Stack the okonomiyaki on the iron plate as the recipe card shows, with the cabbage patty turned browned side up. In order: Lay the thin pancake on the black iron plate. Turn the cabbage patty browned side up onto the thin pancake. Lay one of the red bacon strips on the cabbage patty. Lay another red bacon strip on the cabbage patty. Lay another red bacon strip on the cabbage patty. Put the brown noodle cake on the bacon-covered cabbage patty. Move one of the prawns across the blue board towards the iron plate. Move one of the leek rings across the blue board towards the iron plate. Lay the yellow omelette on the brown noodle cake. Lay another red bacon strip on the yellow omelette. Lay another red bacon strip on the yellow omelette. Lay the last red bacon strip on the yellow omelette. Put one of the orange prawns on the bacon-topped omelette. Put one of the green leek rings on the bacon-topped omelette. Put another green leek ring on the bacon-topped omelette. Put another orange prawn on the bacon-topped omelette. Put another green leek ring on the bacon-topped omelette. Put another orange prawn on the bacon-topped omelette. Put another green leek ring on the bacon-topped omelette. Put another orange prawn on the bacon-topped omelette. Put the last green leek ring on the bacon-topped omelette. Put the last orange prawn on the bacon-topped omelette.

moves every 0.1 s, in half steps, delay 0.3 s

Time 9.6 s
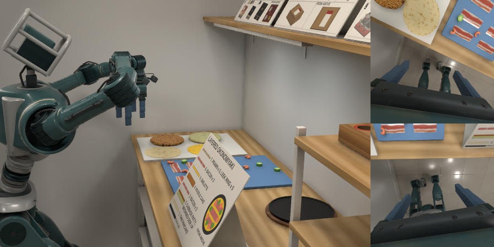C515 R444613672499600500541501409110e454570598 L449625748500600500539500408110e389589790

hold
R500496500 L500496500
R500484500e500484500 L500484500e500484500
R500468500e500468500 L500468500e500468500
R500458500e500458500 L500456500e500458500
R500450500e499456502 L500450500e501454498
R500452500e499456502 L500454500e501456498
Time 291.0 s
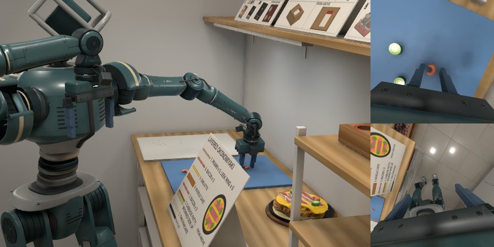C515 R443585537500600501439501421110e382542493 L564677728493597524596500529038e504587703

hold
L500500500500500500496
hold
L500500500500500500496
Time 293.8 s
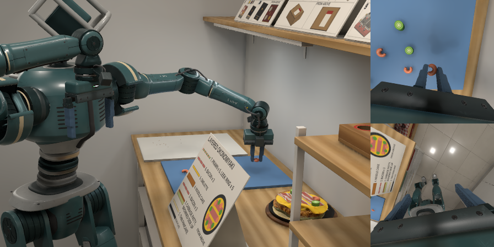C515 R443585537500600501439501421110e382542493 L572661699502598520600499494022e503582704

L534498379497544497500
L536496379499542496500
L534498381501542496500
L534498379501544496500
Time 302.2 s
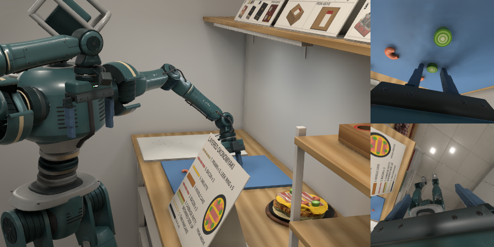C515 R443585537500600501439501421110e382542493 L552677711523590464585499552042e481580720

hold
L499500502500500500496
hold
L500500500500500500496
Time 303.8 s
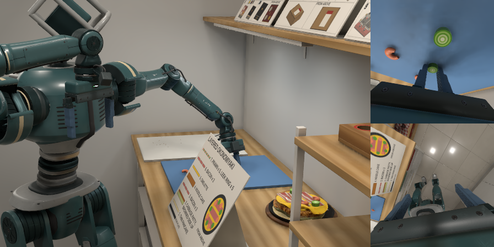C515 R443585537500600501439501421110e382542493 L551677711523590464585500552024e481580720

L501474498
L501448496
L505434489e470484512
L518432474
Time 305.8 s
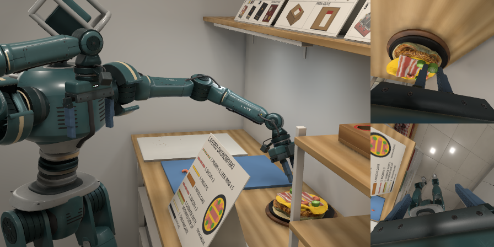C515 R443585537500600501439501421110e382542493 L600658639533586462585490551024e516586685

L514534481
L503528497500500500511
L499516502
hold
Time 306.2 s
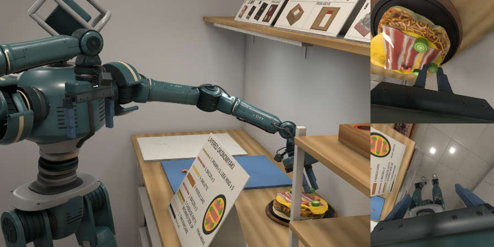C515 R443585537500600501439501421110e382542493 L608663627535586462585488551024e520592669

hold
hold
hold
hold
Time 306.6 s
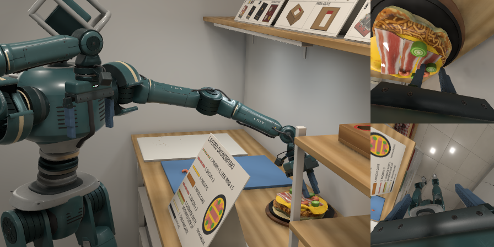C515 R443585537500600501439501421110e382542493 L608665628535586462585488551035e520593668

hold
hold
hold
L496478505500496500500
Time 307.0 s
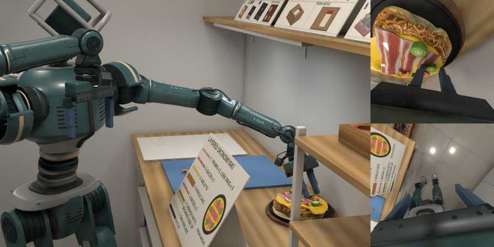C515 R443585537500600501439501421110e382542493 L608665628535586462585488551035e520593668

L487458517501490504500
L464470548501476513500
L441494577501460519500
L428506594500452521500
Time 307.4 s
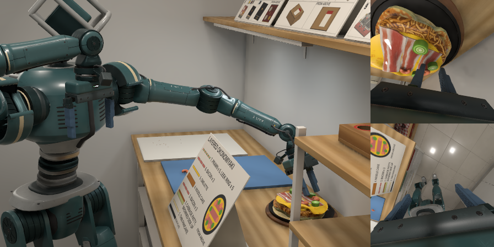C515 R443585537500600501439501421110e382542493 L606660629535586463583489554035e520589673

L423510597500450521503
L423510597501448519500
L423510597503446518500
L423510597504446516500
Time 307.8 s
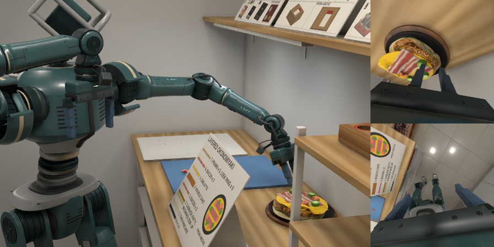C515 R443585537500600501439501421110e382542493 L591660648532591475561500579038e511583693

L425510597502446513500
L425510597502446513500
L425510595505446512500e436498548
L429508590506448508500e435502544
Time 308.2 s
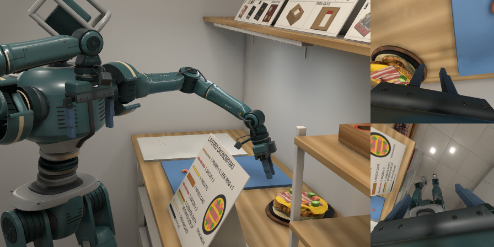C515 R443585537500600501439501421110e382542493 L574663669529595489524504597038e498580709

L435506583505454505500e437500538
L448506564503464503500e451498526
L465506544504474501500e468498516
L483502524502486501500
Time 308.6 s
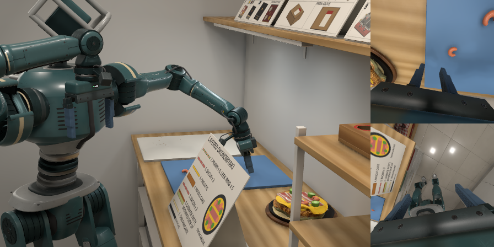C515 R443585537500600501439501421110e382543493 L558664689525597503485501599038e484580719

hold
L500500500
hold
hold
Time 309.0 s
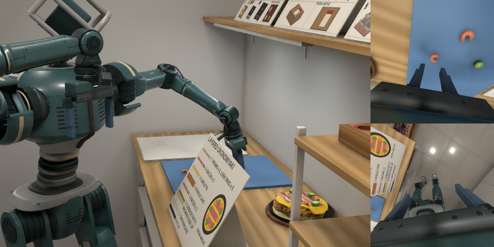C515 R443585537500600501439501421110e382542493 L553665695524597507473500596038e479580721

hold
hold
hold
hold
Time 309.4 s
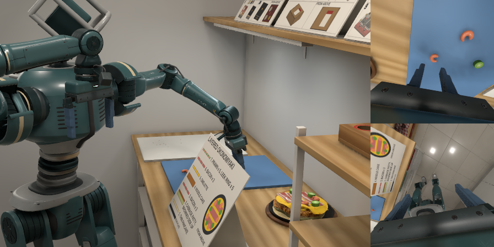C515 R443585537500600501439501421110e382542493 L553665695524597507473500596038e479580721

hold
hold
hold
hold
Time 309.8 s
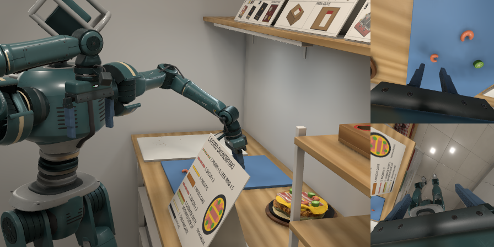C515 R443585537500600501439501421110e382542493 L553665695524597507473500596038e479580721

hold
hold
hold
hold
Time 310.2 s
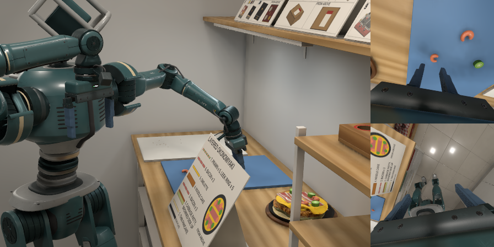C515 R443585537500600501439501421110e382542493 L553665695524597507473500596038e479580721

hold
hold
hold
hold
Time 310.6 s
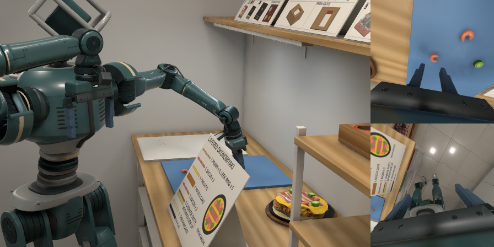C515 R443585537500600501439501421110e382542493 L553665695524597507473500596038e479580721

hold
hold
hold
hold
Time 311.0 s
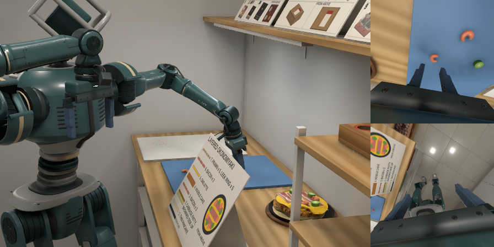C515 R443585537500600501439501421110e382542493 L553665695524597507473500596038e479580721

hold
hold
L500522500
L499542502
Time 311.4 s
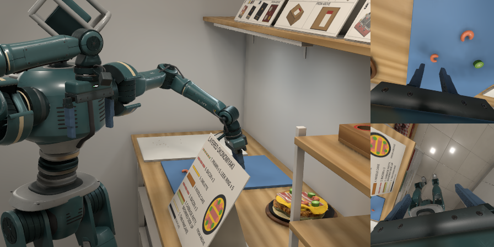C515 R443585537500600501439501421110e382542493 L553665695524597507473500596038e479580721

L499548504
L499544502
L500532500
L500522500
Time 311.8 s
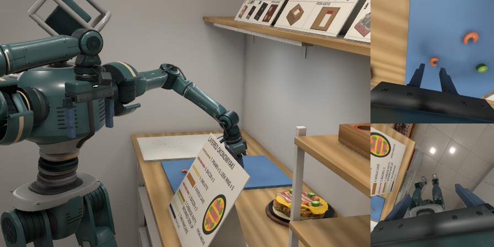C515 R443585537500600501439501421110e382542493 L553672696524597507473500596038e483580720

hold
L500502500
L500502500500500500496
hold
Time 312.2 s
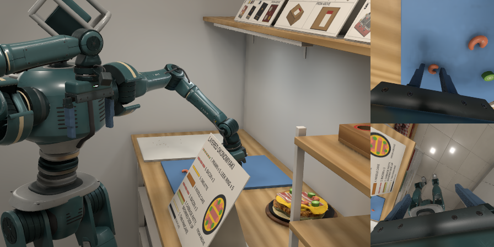C515 R443585537500600501439501421110e382542493 L553677696524597507473500596038e486580718

L500502500502500501496
L499502502501500502496
L499502502499500502496
L499502502500500500496
